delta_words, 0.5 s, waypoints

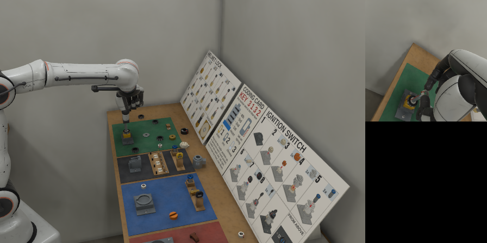R -240 700 1276, -1 100 3, -14 -3 99, 2, tips 24 49 154, 26 83 156, 9 62 97, -14 58 86, -31 57 78. Base. Camera 800, -1 49 87, 100 1 0

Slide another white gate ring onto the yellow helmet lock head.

R left 1 down 28 near 1 tipaway 0 close 2t501503499i500498499m500500500r500500500l501500500 B500500500
